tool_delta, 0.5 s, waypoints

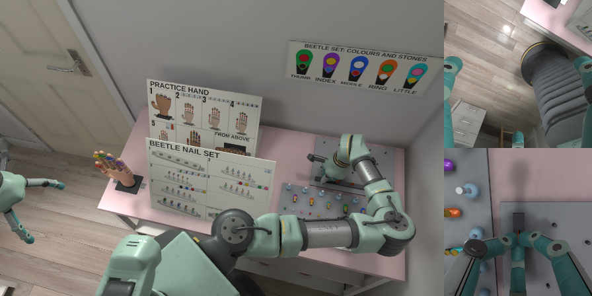R 282 1112 491, -13 99 4, 69 7 72, 0, tips 0 -9 147, 8 4 147, -6 3 147. L -541 752 278, 0 100 0, 73 0 68, 142, tips 0 82 147, 71 -41 147, -71 -41 147. Base. Camera 1149, -7 87 49, 100 8 0

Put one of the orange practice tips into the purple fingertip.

R510495464500500500499t500506498i493496496m504497496 L500500500 B500500500
